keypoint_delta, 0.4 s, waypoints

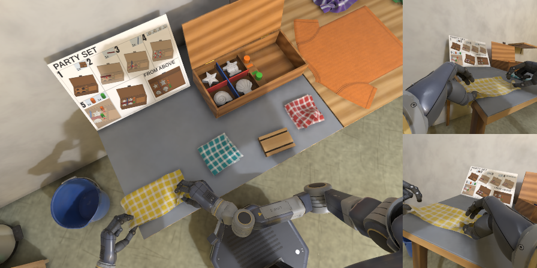R -83 917 81, -70 71 11, -43 -54 72, 24, tips 15 28 124, 23 67 125, 6 67 125, -10 40 66, -21 39 60. L -254 917 -15, 58 48 66, 39 54 -74, 24, tips 15 -27 124, 23 -66 125, 7 -66 125, -10 -40 66, -22 -39 59. Base. Camera 946, -1 95 32, 100 1 0

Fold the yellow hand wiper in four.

R501500499502502496498497502t500500500i500500500m500500500r500500500l500501500 L500500498502503499499497505t500500500i500500500m500500500r500500500l500500499 B500500500
